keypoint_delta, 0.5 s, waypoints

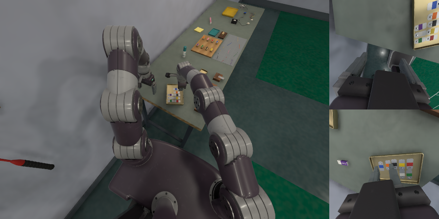R 111 669 573, 5 96 28, -1 28 -96, 29. L -110 627 518, 0 100 0, 89 0 -45, 94. Camera 745, 0 86 51, 100 0 0

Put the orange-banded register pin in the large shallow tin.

R499464494501483563499519438 L500500500500500500500500500
